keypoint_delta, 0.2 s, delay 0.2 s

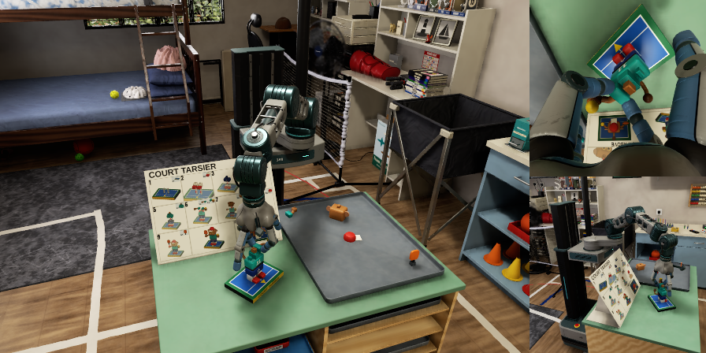R -20 714 909, 6 99 10, -80 -1 60, 22, tips 0 -19 156, 97 0 156, 0 22 157, -98 0 156. Base. Camera 839, 0 47 88, 100 0 0

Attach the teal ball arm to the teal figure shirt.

R500503500489499509513499491t500516491i500500500m500475485 B500500500
